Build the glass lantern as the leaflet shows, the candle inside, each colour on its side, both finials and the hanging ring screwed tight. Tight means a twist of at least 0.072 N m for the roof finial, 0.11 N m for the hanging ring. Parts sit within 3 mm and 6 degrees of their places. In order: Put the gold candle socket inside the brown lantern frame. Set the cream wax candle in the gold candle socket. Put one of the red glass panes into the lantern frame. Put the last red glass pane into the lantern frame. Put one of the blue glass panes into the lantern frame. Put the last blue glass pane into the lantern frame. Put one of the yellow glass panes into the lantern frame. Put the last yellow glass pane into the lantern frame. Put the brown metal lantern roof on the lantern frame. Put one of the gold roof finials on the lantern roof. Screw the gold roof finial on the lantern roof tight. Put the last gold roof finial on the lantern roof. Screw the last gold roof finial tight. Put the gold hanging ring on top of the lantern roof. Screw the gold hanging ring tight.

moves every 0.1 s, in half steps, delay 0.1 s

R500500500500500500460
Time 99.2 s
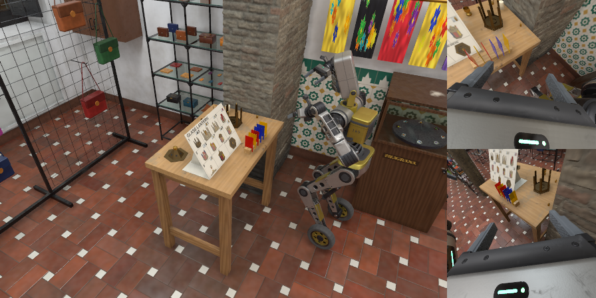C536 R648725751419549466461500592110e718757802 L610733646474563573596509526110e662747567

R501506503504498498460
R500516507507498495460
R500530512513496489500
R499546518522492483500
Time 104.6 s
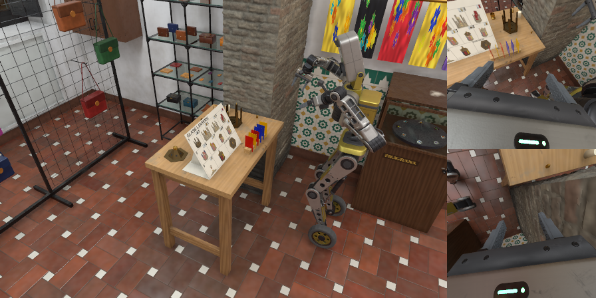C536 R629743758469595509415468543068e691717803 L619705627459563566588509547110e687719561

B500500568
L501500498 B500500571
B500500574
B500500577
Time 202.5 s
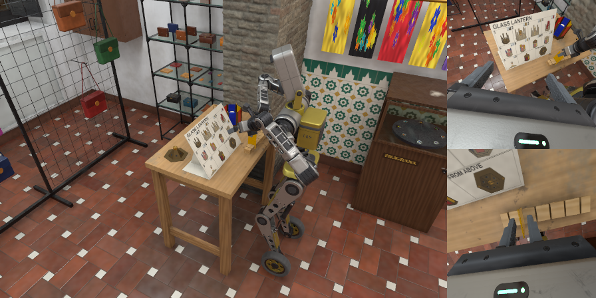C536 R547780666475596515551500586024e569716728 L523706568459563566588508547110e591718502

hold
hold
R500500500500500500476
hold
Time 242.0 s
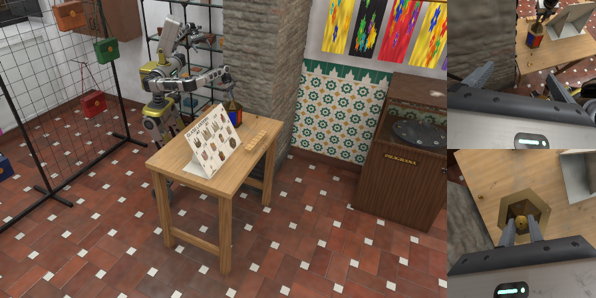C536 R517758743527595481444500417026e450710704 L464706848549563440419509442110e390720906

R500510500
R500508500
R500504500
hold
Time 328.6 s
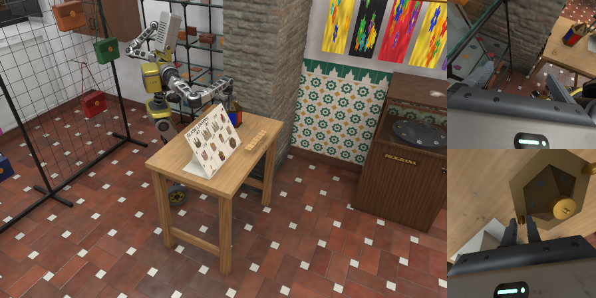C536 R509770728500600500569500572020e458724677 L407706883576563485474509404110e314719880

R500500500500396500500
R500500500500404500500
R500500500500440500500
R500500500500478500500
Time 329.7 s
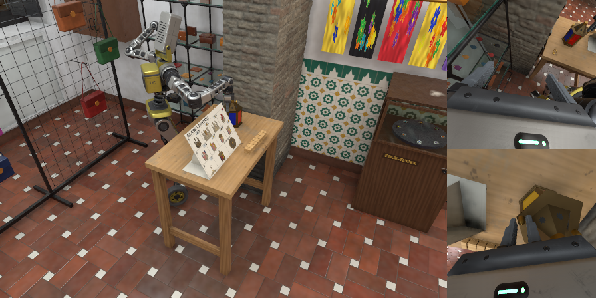C536 R509770728500600500499500600020e458724677 L407706883576563485474509404110e314719880

hold
hold
R500500500500500500480
hold
hold
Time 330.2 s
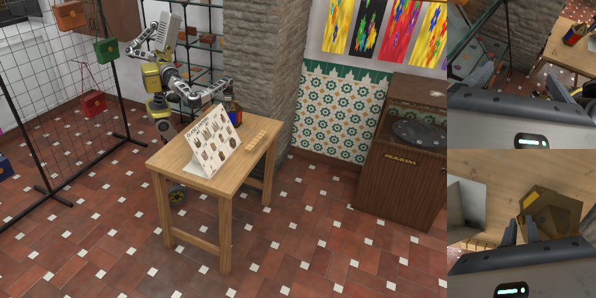C536 R509770728500600500499500600014e458724677 L407706883576563485474509404110e314719880

hold
R500500500500524500500
R500500500500566500500
R500500500500596500500
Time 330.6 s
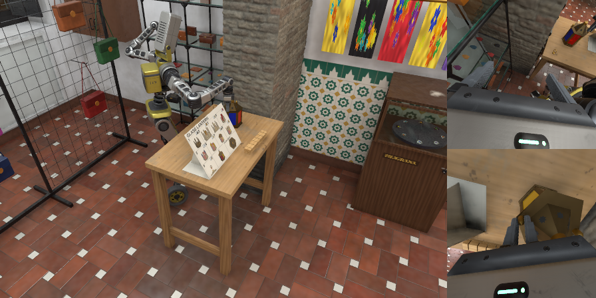C536 R509770728500600500513500599014e458724677 L407706883576563485474509404110e314720880

R500500500500604500500
R500500500500604500500
R500500500500604500500e501492498
R500500500500604500500
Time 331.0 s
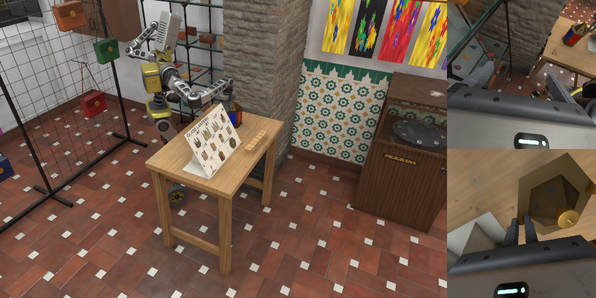C536 R509770728500600500573500568014e458724677 L407706883576563485474509404110e314719880

R500500500500606500500
R500500500500606500500
R500500500500604500500
R500500500502604501500
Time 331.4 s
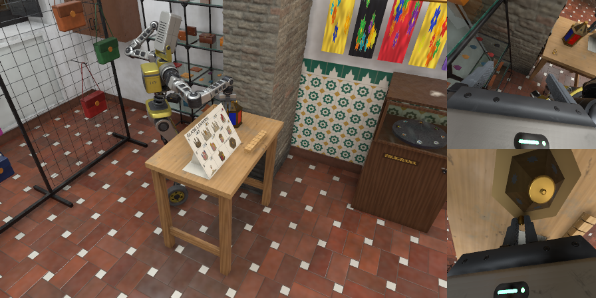C536 R509770728500600500600500495014e459723677 L407706883576563485474509404110e314720880

R500500500502606501500
R500500500500606500500
R500500500500604500500
R500500500500604500500
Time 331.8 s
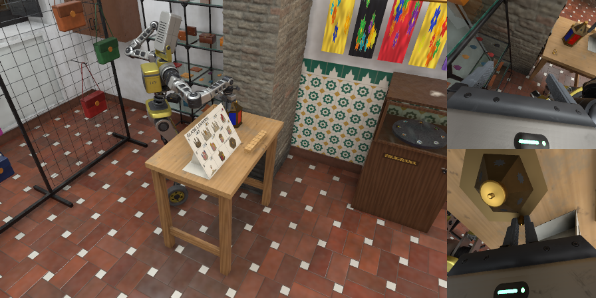C536 R509770728500600500558500418014e458724677 L407706883576563485474509404110e314720880

R500500500500604500500
R500500500500604500500
R500500500500606500500
R500500500500606500500
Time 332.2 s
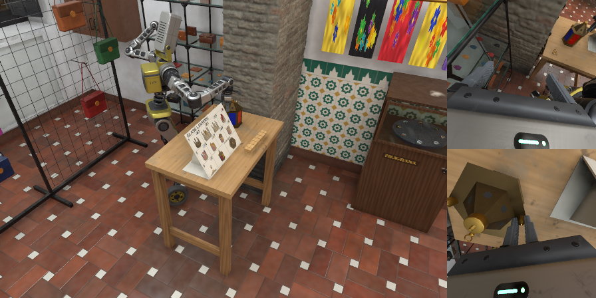C536 R509770728500600500492500400014e458724677 L407706883576563485474509404110e314720880

R500500500500604500500
R500500500500604500500
R500500500500604500500
R500500500500604500500
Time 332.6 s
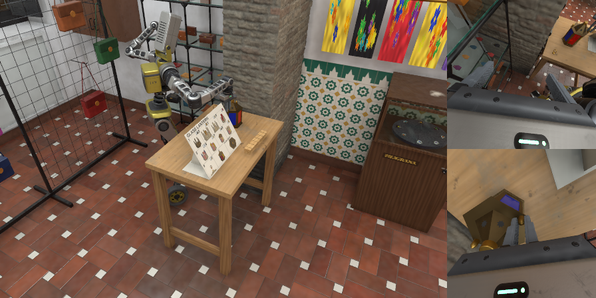C536 R509770728500600500417500444014e459724677 L407706883576563485474509404110e314720880

R500498500500606500500
R500498500502606501500e501490498
R500498500500604500500
R500498500500580500500
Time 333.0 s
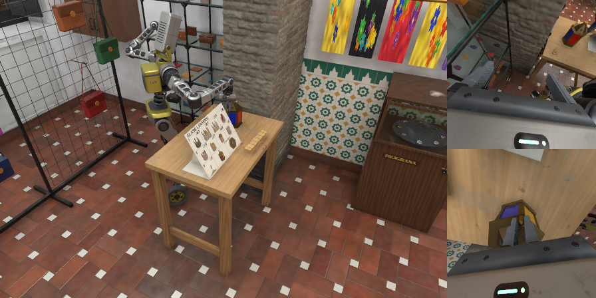C536 R509770728500600500401500511014e458724677 L407706883576563485474509404110e314719880

R500498500500538500500
R500498500500510500500
hold
hold
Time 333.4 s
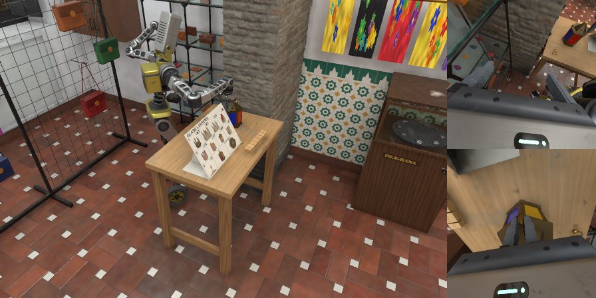C536 R509770728500600500411500546014e459723677 L407706883576563485474509404110e314719880

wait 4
R500496500500500500514
R500496500500500500506
hold
hold
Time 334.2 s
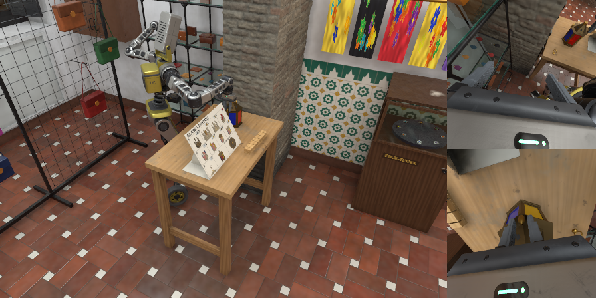C536 R509770728500600500411500546020e459723677 L407706883576563485474509404110e314719880

R500502500500476500500
R500502500500434500500
R500500500500406500500
R500500500500398500500
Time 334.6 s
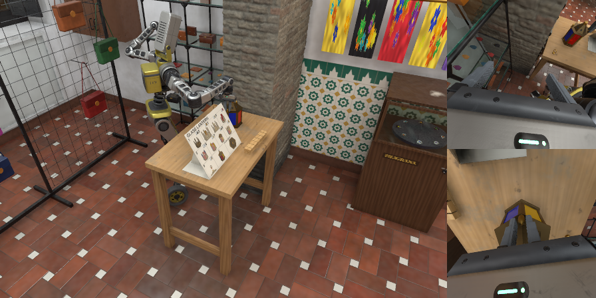C536 R509770728500600500403500524020e459723677 L407706883576563485474509404110e314720880

R500500500500396500500
R500500500500396500500
R500500500500396500500
R500500500500396500500
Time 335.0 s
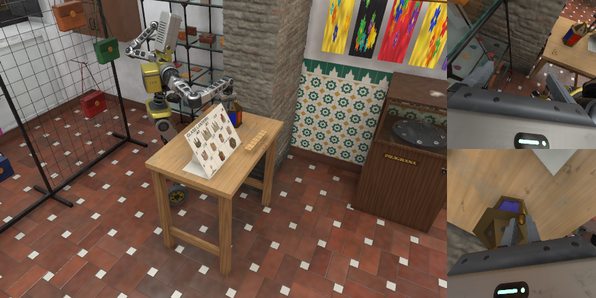C536 R509770728500600500414500449020e459724677 L407706883576563485474509404110e314720880

R500500500500396500500
R500500500500396500500
R500500500500396500500
R500500500501396498500
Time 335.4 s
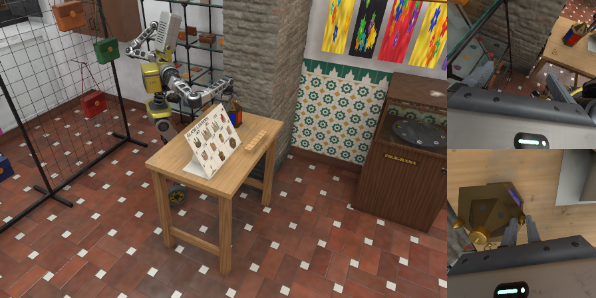C536 R509770728500600500487500401020e459724677 L407706883576563485474509404110e314720880

R500500500501396498500
R500500500500396500500
R500500500500396500500
R500500500500396500500
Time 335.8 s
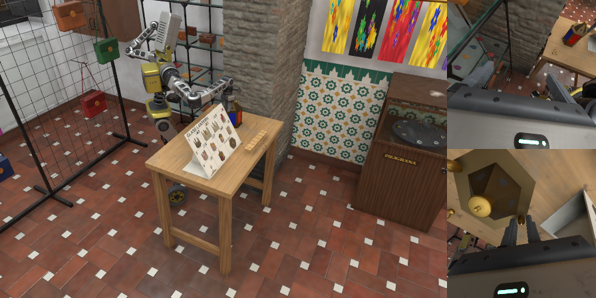C536 R509770728500600500561500421020e458724677 L407706883576563485474509404110e314720880

R500500500500396500500
R500500500500394500500
R500500500500396500500
R500500500500396500500
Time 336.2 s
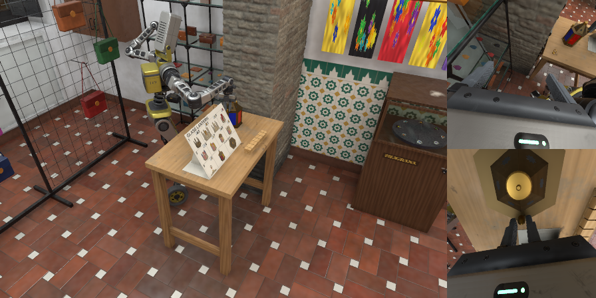C536 R509770728500600500598500479020e459724677 L407706883576563485474509404110e314720880

R499500502500396500500e501492498
R500500500500396500500
R500498500500396500500
R500500500500396500500
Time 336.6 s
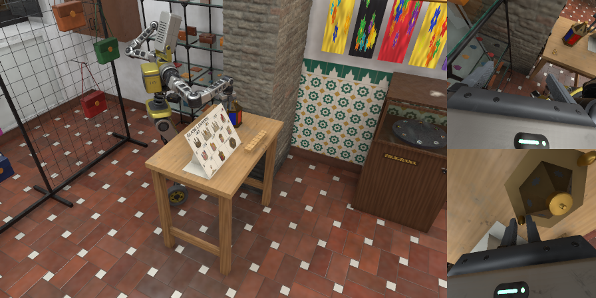C536 R509770728500600500577500563020e459723677 L407706883576563485474509404110e314720880

R500500500500396500500
R500500500500396500500
R500500500500420500500
R500500500500462500500
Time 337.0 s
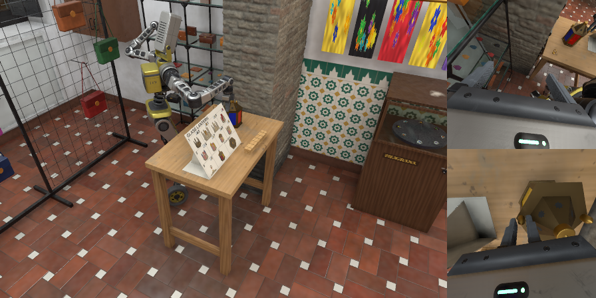C536 R509770729500600500511500599020e459724677 L407706883576563485474509404110e314720880

hold
hold
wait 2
R500502500
hold
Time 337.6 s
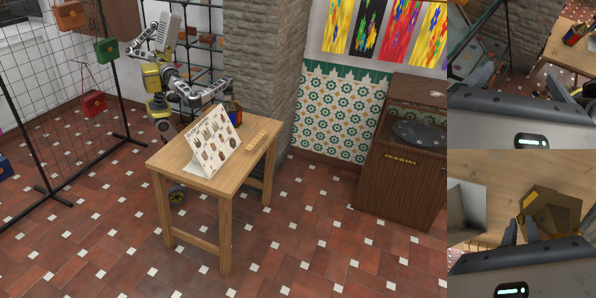C536 R509770729500600500502500600020e459724677 L407706883576563485474509404110e314720880

hold
hold
R500500500500500500480
hold
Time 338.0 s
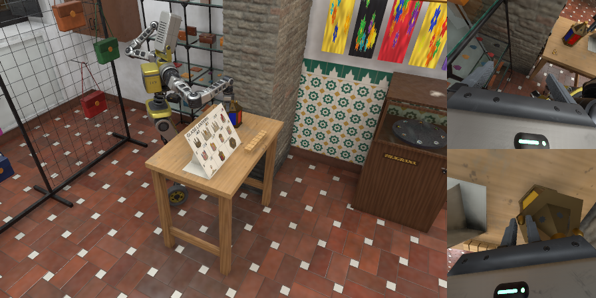C536 R509770729500600500502500600017e459724677 L407706883576563485474509404110e314720880

hold
hold
R500500500500522500500
R500500500500564500500
R500500500500594500500
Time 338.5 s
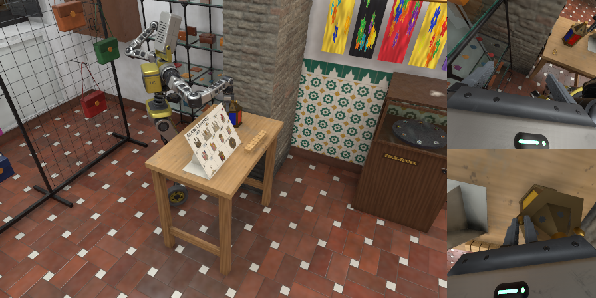C536 R509770728500600500516500599013e459724677 L407706883576563485474509404110e314720880

R500500500500604500500
R500500500500604500500
R500500500500604500500
R500500500500604500500
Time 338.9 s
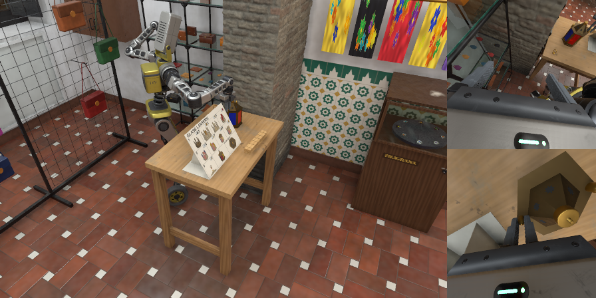C536 R509770728500600500581500559013e459724677 L407706883576563485474509404110e314719880

R500500500500604500500
R500500500500604500500
R500500500500604500500
R500500500500602500500
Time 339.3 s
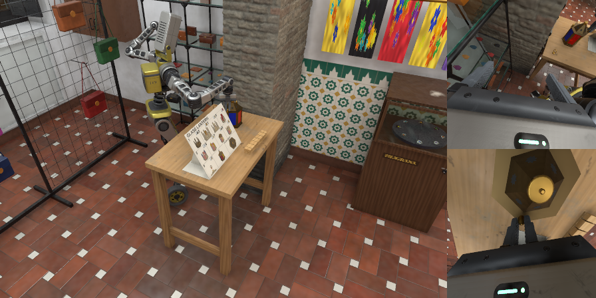C536 R509770728500600500599500483013e458724677 L407706883576563485474509404110e314720880

R500500500500602500500
R500500500500604500500
R500500500500604500500e501492498
R500500500500604500500
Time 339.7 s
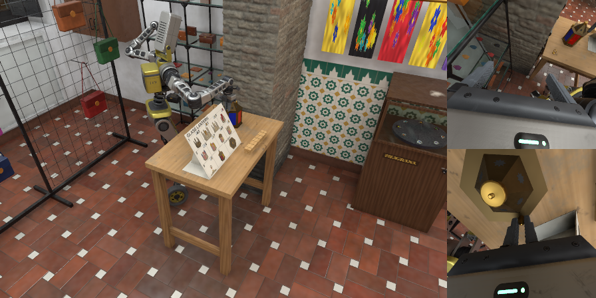C536 R509770728500600500566500425013e458724677 L407706883576563485474509404110e314720880

R500500500500604500500
R500500500500604500500
R500500500500604500500
R500500500500604500500
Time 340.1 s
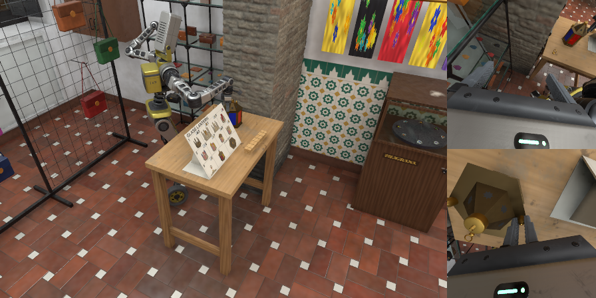C536 R509770728500600500482500402013e459724677 L407706883576563485474509404110e314720880

R500500500500604500500
R499500502502604501500
R499500502502604501500
R500500500500604500500
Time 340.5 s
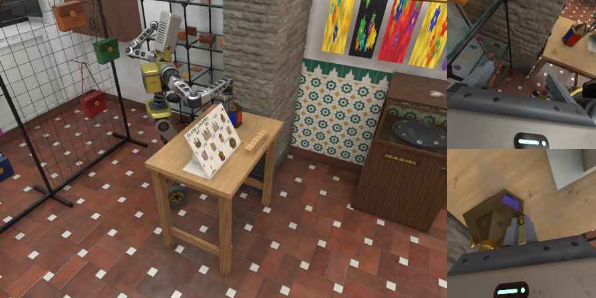C536 R509770728500600500418500443014e458724677 L407706883576563485474509404110e314720880

R500500500500606500500
R500500500500606500500
R500500500500604500500
R500500500500580500500
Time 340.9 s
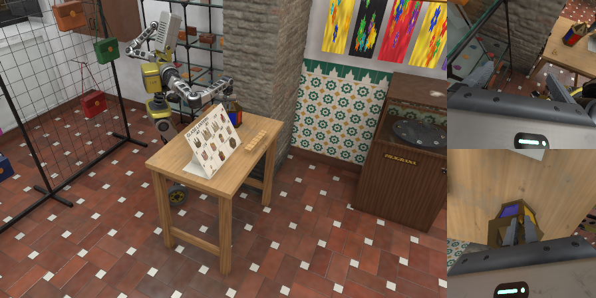C536 R509770729500600500402500519014e459724677 L407706883576563485474509404110e314720880

R500500500500540500500
hold
hold
R500500500500500500515
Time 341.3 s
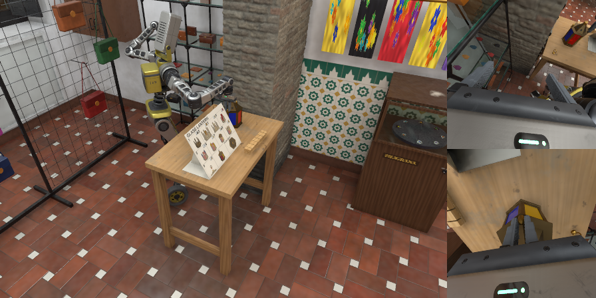C536 R509770729500600500410500544014e459724677 L407706883576563485474509404110e314720880

R500500500500500500511
hold
hold
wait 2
R500490500
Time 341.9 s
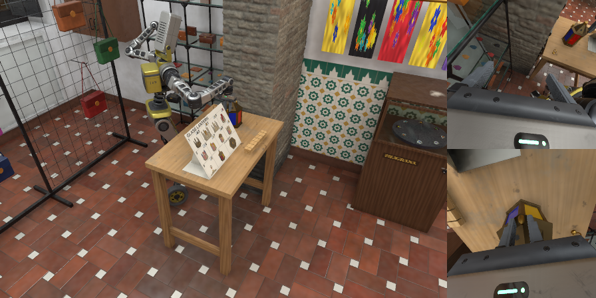C536 R509770729500600500410500544025e459724677 L407706883576563485474509404110e314720880

R498476499
R500460500500498500500
R500448500500494500509
R500446500500484500500
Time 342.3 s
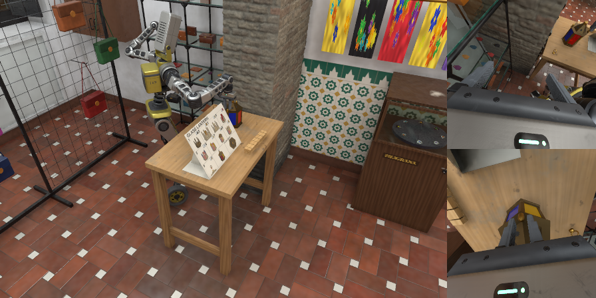C536 R509765728500600500410500544025e459724678 L407706883576563485474509404110e314720880

R500448500500476500500
R500452500500470500500e512490507
R499456502500466500500
R498466508500464500500
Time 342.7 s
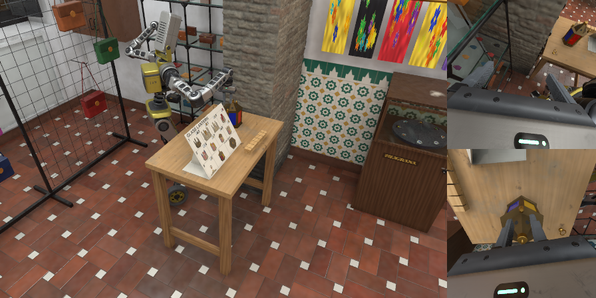C536 R509753728500600500404500528034e461722679 L407706883576563485474509404110e314719880

R494480518499464502500
R491496527500464500500
R487510534500464500500
R485518538500464500500
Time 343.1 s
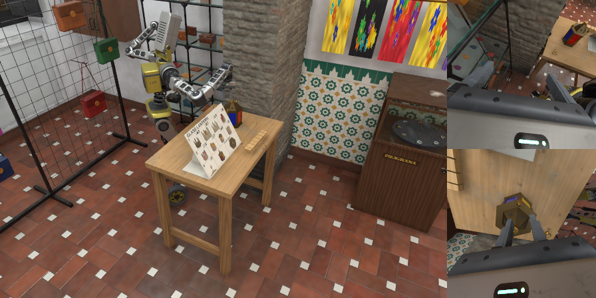C536 R507749733500600500400500497034e465723682 L407706883576563485474509404110e314719880

R486522540500464500500
R486524540500464500500
R486522540500464500500
R484522539500464500500
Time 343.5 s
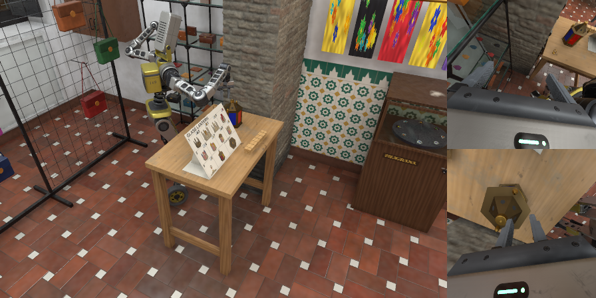C536 R504754742500600500405500469034e469725685 L407706883576563485474509404110e314719880

R484522539500464500500
R486522540500464500500
R486522540500464500500
R485524542500464500500
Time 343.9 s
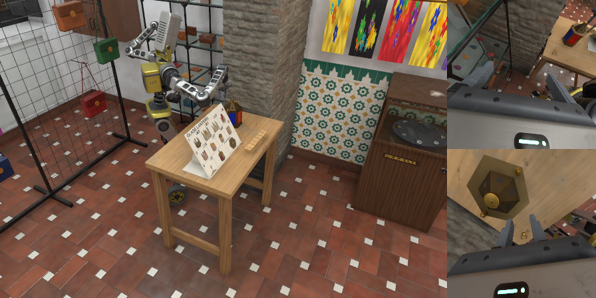C536 R500759751500600500417500444034e473728689 L407706883576563485474509404110e314719880

R486524540500464500500e519506523
R486522540502464501500e517496519
R484520539502464501500e517496522
R483522541500464500500e520502525
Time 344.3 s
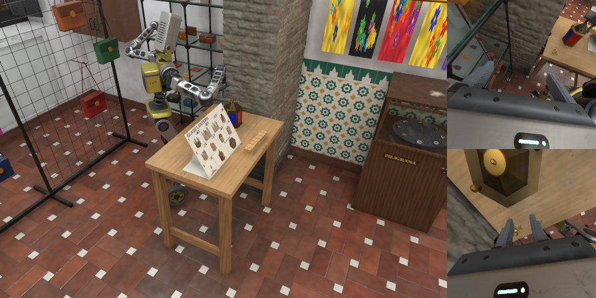C536 R497764760500600500436500423034e477728694 L407705883576563485474509404110e314719880

R486522540500464500500e519512527
R486522540501464498500
R486522540501464498500
R484522539500464500500
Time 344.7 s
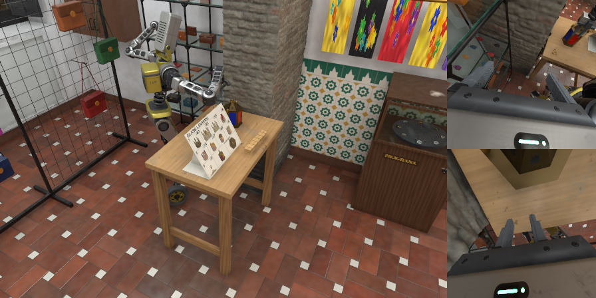C536 R493769769500600500460500408034e481731701 L407706883576563485474509404110e314719880

R484522539500464500500
R486522540500464500500
R485522542502464501500
R485524542502464501500
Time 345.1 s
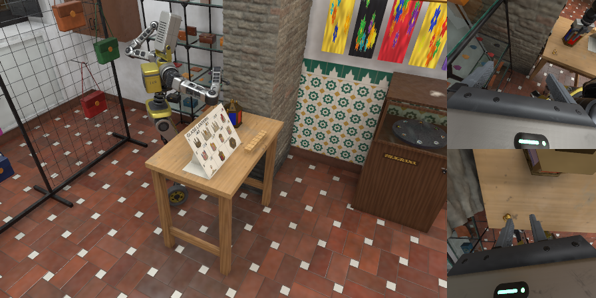C536 R490773778500600500487500401034e484735708 L407706883576563485474509404110e314719880

R486522540500464500500
R486522540500464500500
R484522539500464500500
R486522536500468500500
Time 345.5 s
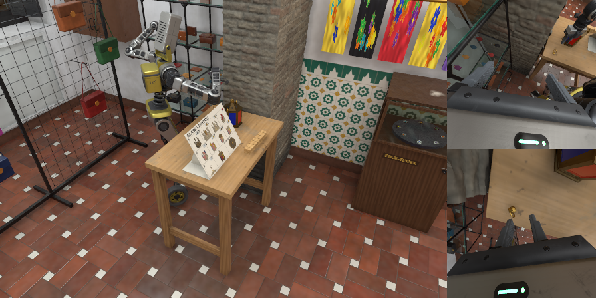C536 R487778786500600500512500401034e486737715 L407706883576563485474509404110e314719880

R489522531500472500500
R493522519501482498500
R497522510501492498500
R498520503
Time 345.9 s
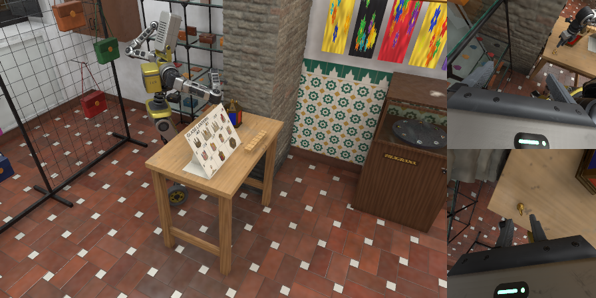C536 R484784792500600500532500405034e488740721 L407706883576563485474509404110e314719880

R500516500
R500508500
hold
R500500500
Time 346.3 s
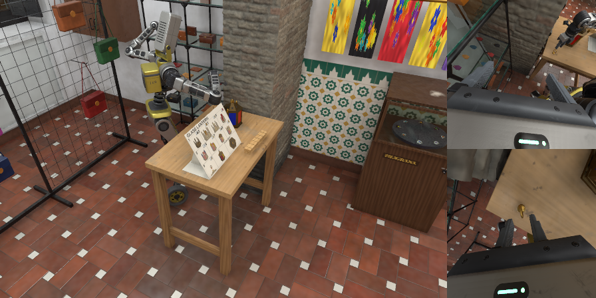C536 R484786793500600500533500405034e487741721 L407706883576563485474509404110e314719880

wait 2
R500508500
R500520500
R500536500
R500548500
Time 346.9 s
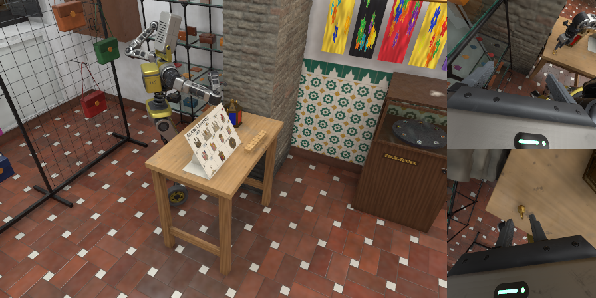C536 R484788793500600500533500405034e487742721 L407706883576563485474509404110e314719880

R500550500
R502544501500498500500
R502532501
R500520500
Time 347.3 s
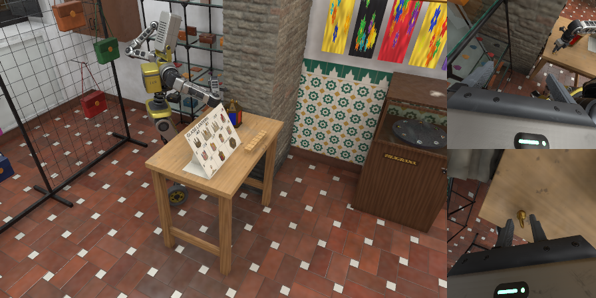C536 R484800793500600500533500406034e485747721 L407706883576563485474509404110e314719880

hold
hold
R500500500502500501466
hold
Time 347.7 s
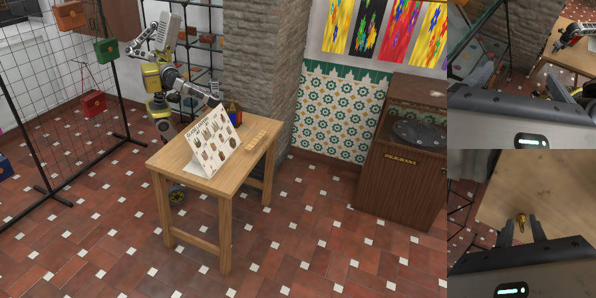C536 R484801793500600500533500406034e485747721 L407706883576563485474509404110e314719880

hold
hold
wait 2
R500494500
R500486500
